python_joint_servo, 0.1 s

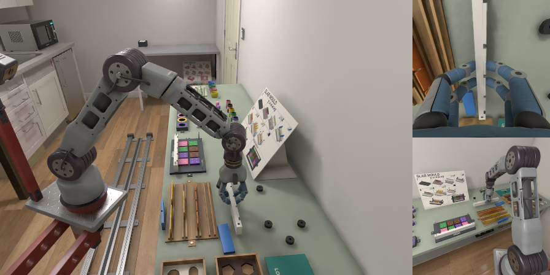R joints 76 33 96 0 50 -13, 453 -569 51, 1 -1 -100, 45 -90 1, 12, tips 19 -14 146, 18 14 146, -18 14 146, -18 -14 146. Torso joints 296. Base. Camera -228 -739 708, 80 32 -50, 36 -93 -1
arm.servo_j([1.333, 0.581, 1.674, 0.007, 0.876, -0.228])
arm.gripper.move(0.012)
arm.move_thumb(0.019, -0.014, 0.146)
arm.move_index(0.018, 0.014, 0.146)
arm.move_middle(-0.018, 0.014, 0.146)
arm.move_ring(-0.018, -0.014, 0.146)
torso.move(0.296)
base.move(0.000, 0.000, 0.000)

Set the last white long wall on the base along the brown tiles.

arm.servo_j([1.316, 0.517, 1.633, 0.001, 0.989, -0.286])
arm.gripper.move(0.001)
arm.move_thumb(0.019, 0.009, 0.134)
arm.move_index(0.018, -0.018, 0.127)
arm.move_middle(-0.018, -0.019, 0.127)
arm.move_ring(-0.018, 0.019, 0.127)
